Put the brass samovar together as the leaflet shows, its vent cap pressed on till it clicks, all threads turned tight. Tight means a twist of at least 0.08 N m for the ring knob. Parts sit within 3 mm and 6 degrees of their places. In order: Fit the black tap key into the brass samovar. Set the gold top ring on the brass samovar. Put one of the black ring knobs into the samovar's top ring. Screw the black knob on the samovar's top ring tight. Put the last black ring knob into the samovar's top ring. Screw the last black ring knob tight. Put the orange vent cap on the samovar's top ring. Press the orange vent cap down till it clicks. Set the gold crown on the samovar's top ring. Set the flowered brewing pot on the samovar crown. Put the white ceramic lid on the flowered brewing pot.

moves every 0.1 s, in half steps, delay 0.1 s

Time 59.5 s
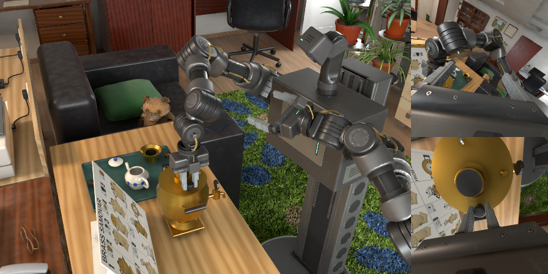C535 R492723503500600500597500523024e496641564 L543651506427507568564472572110e618676409

R499504498500614500500e503496500
R500504500500598500500e506492501
R500504500500574500510
R500504500500520500507
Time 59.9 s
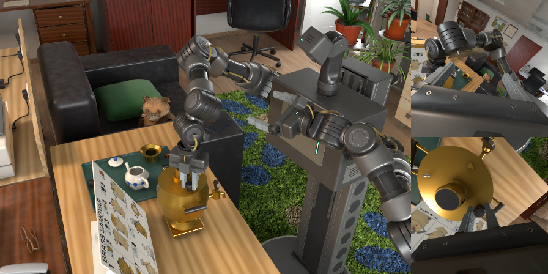C535 R492723502500600500592500462024e497641564 L543651506427507568564472572110e618676409

R500504500500466500500
R500502500500422500500
R501500502500400500500e521472502
R501500502500388500500
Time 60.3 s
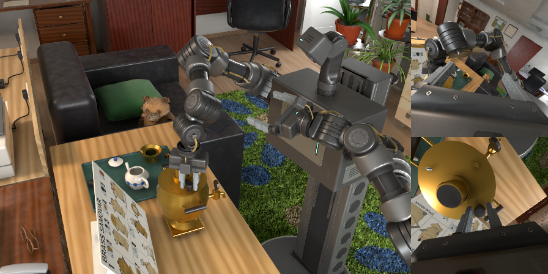C535 R492723502500600500599500488031e497641564 L543651506427507568564472572110e618676409

R500502500500388500500
R500502500500388500500
R500502500500388500500e526472501
R500502500500386500500
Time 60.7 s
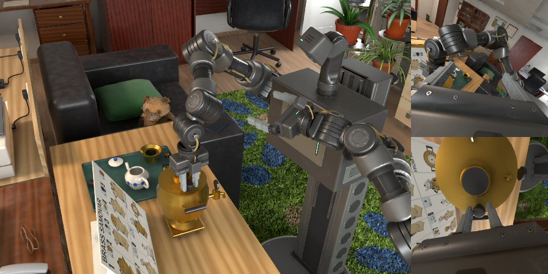C535 R492723502500600500579500561031e501636563 L543651506427507568564472572110e618676409

R500502500500386500500
R500502500500388500500e511486502
R500502500500386500500e504492505
R500502500499388498500e496498505
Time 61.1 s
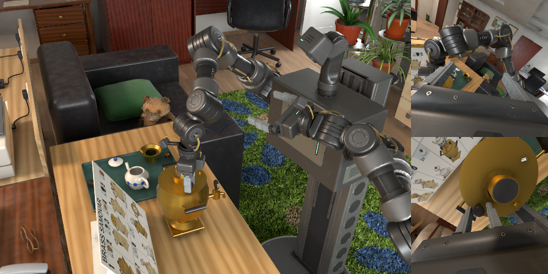C535 R492723502500600500503500600031e505632563 L543651506427507568564472572110e618676409

R500502500499386498500
R500502500500386500500e501496504
R501502502498386501500
R501502502500388500500e501496504
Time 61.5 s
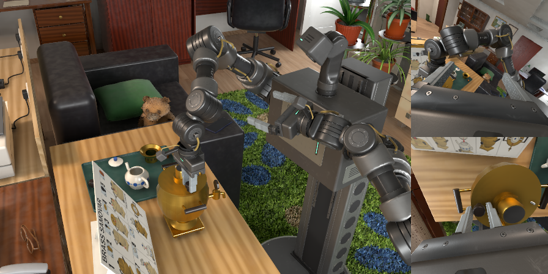C535 R492723502500600500438500579031e505632563 L543651506427507568564472572110e618676409

R498502501500388500500e500498503
R500502500500388500500e501500502
R500502500500388500500e504496502
R500502500500386500500e504494502
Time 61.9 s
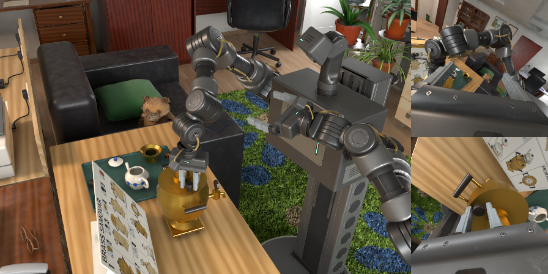C535 R492723502500600500401500513031e504633563 L543651506427507568564472572110e618676409

R500502500500386500500e506492501
R500502500500388500500e504496502
R501502502500390500500e501498502
R500502500500404500500e500498503
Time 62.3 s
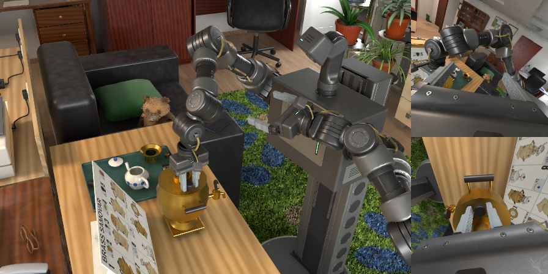C535 R492723502500600500427500432031e504633563 L543651506427507568564472572110e618676409

R500502500500424500500
R500502500500456500500
hold
hold
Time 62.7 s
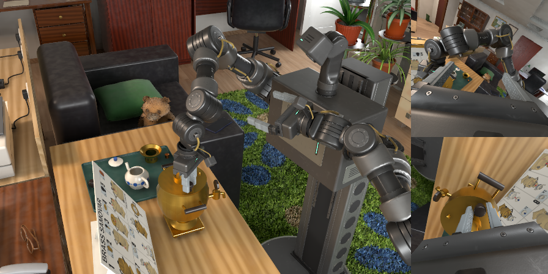C535 R492723502500600500455500411031e505632563 L543651506427507568564472572110e618676409

R500502500500500500500
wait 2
R501502502500524500476
R501502502500550500500
R498502501500576500500
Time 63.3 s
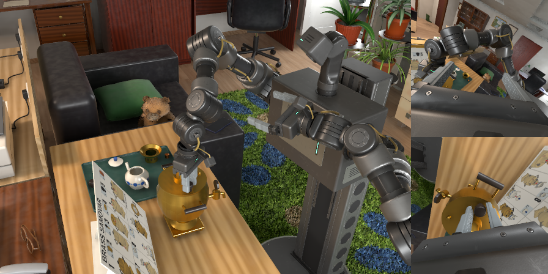C535 R493723502500600500446500416031e505632563 L543651506427507568564472572110e618676409

R498502501500592500500
R500502500500602500500
R500502500500602500500
R501502502500602500500
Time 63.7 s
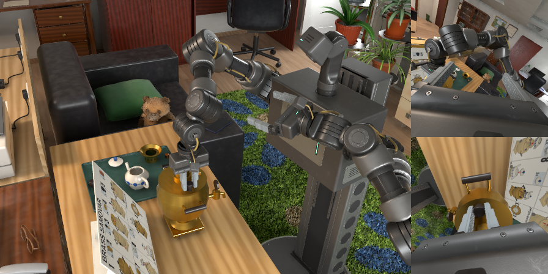C535 R492723502500600500404500472024e500637564 L543651506427507568564472572110e618676409

R501502502500602500500
R500502500500602500500
R500502500500604500500
R500502500500602500500e493508500
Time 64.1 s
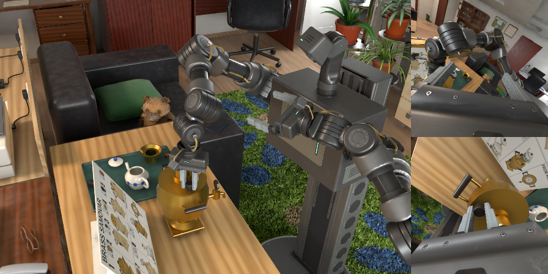C535 R492723502500600500406500534024e497640564 L543651506427507568564472572110e618676409

R501502502500600500500e501496502
R501502502500602500500e504494502
R501502502500602500500e506492501
R500502500500602500500
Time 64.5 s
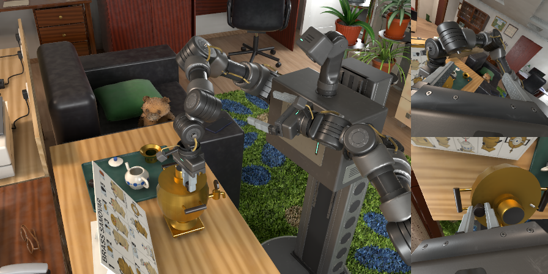C535 R492723502500600500450500587024e496642564 L543651506427507568564472572110e618676409

R500502500500600500500e506492501
R500502500500588500500
R501502502500570500500e506492501
R501502502500552500500e507488502
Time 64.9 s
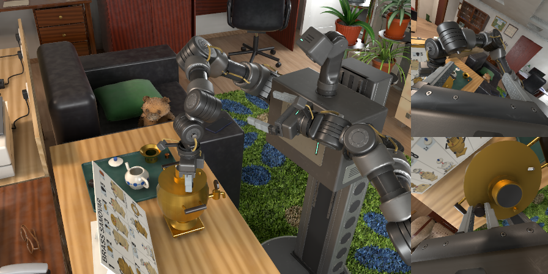C535 R492723502500600500512500599024e496642564 L543651506427507568564472572110e618676409

R501502502500538500500
R500502500500532500500
R500502500500530500500
R500502500500530500500
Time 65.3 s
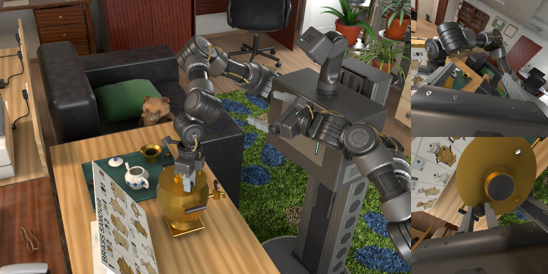C535 R492723502500600500539500592024e496641564 L543651506427507568564472572110e618676409

R500502500500530500500
R500502500500528500500e507490500
R501502502500528500500e511482502
R501502502500522500500
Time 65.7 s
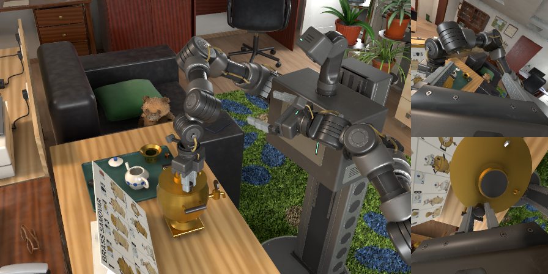C535 R492723502500600500557500582024e496642564 L543651506427507568564472572110e618676409

R501502502500516500500
R501502502500510500500
R501502502500510500500
R503502500500510500500
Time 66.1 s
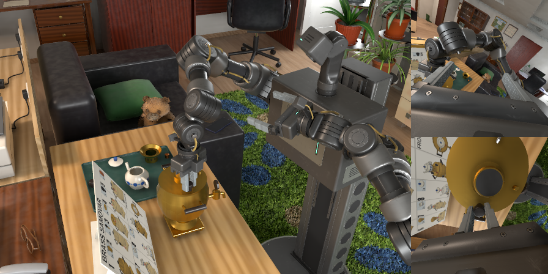C535 R492723502500600500565500576024e496641564 L543651506427507568564472572110e618676409

R501502502500500500500
hold
hold
hold
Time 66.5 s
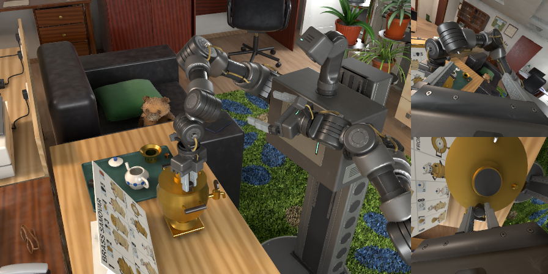C535 R492723502500600500566500575024e496641564 L543651506427507568564472572110e618676409

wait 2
R500502500500506500500
R499502498500514500500
R500502500500518500500
R500502500500516500500
R503502500500510500500
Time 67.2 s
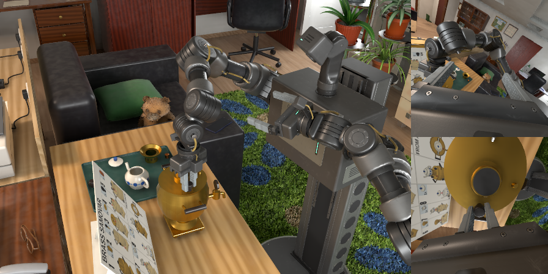C535 R492723502500600500571500570024e496642564 L543651506427507568564472572110e618676409

hold
R503502500500502500500
hold
hold
R503502500500502500510
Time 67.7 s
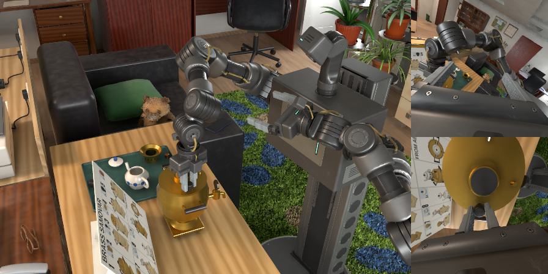C535 R492723502500600500574500567024e496642564 L543651506427507568564472572110e618676409

R503502500500502500508
hold
hold
R498486501
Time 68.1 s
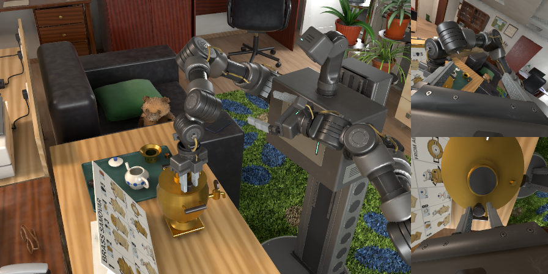C535 R492723502500600500575500567032e496642564 L543651506427507568564472572110e618676409

R498458501e528458507
R494432505497496502500e539438519
R484416509493490508500e535434534
R467426519490484513507
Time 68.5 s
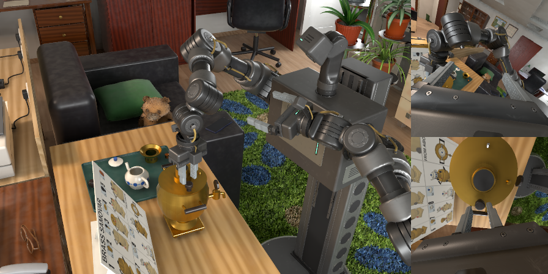C535 R491713503499600499573502568032e500636565 L543651506427507568564472572110e618676409

R445446533486482515500
R426476545484478519500
R412500553484476522500
R410518557485474524500
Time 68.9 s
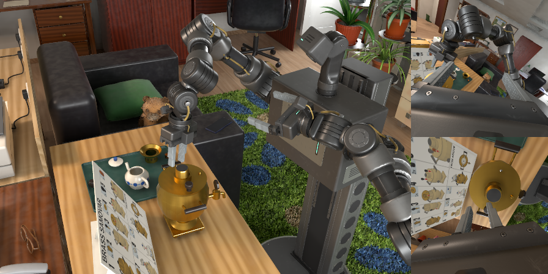C535 R480704509488599488562517577032e499628577 L543651506427507568564472572110e619676409

R408532558489474523500e463508582
R411542558497474520500
R411548558502476516500
R416552557507476512500e461540544
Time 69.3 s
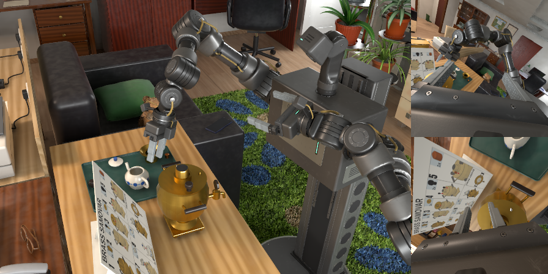C535 R462710521477595480544529585039e491631594 L543651506427507568564472572110e618676409

R416556557511476512500e461546539
R418558558513476510500e461552534
R418560558513474510500e461558534
R422562555512474509500e465558533
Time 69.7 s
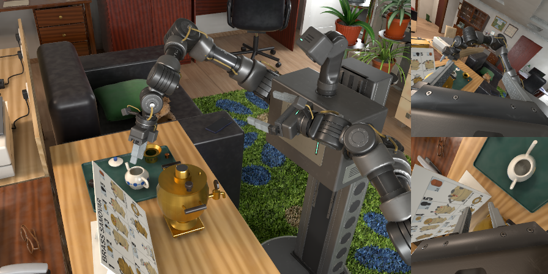C535 R445721533473595482527525593039e483640602 L543651506427507568564472572110e618676409

R422564555512476509500e471550529
R420566554512476509500e473552525
R422566553513476508500e477550517
R423570554515476506500e480554513
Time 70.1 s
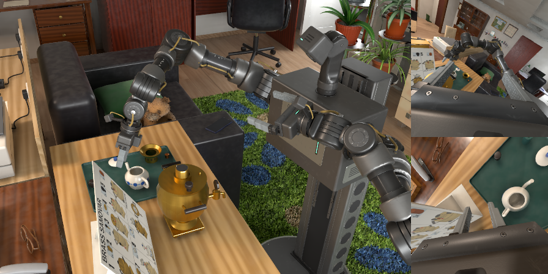C535 R429734544471595485509518598039e476652607 L543651506427507568564472572110e618676409

R424568551516474508500e482552506
R425570550516474508500e482556503
R424572549514474509500e483558497
R426574545512476509500e487556500
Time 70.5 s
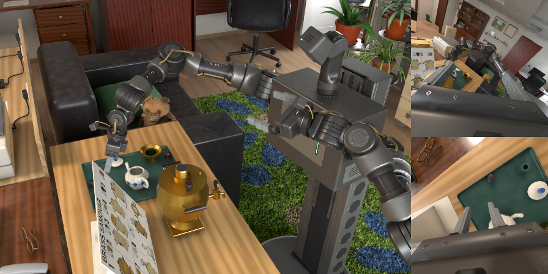C535 R414748555469595490490507599039e472664609 L543651506427507568564472572110e618676409

R428574541509478508500e489560498
R439568532506484508500e491554494
R457556519502490506500e493544490
R475536506501496504500
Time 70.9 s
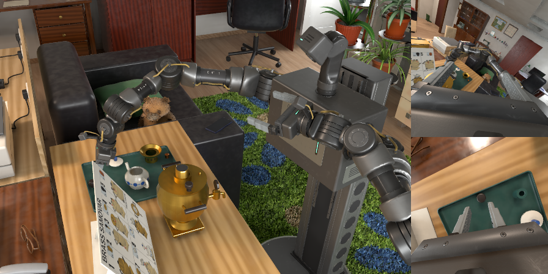C535 R400762563465593491477500597039e469677607 L543651506427507568564472572110e618676409

R490518500
hold
hold
hold
